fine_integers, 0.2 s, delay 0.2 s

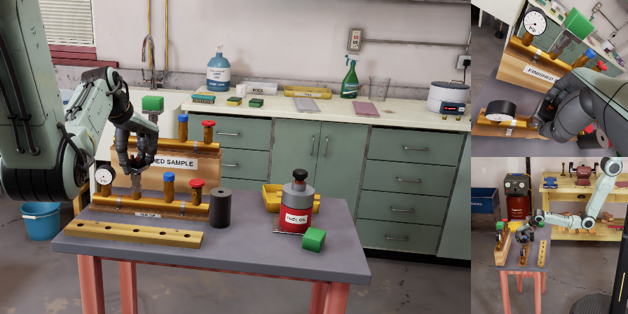R 619 214 134, 0 0 -100, 100 -8 0, 38, tips 20 26 149, 31 84 150, 8 84 150, -14 52 67. Base. Camera -210 -403 530, 87 35 -34, 39 -92 5
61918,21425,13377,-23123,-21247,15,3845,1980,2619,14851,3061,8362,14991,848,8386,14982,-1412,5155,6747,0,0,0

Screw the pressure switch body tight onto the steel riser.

64533,24734,14832,-20024,-24182,98,4158,1981,2548,14846,3043,8504,14994,822,8599,14974,-1411,5164,6750,2,0,3
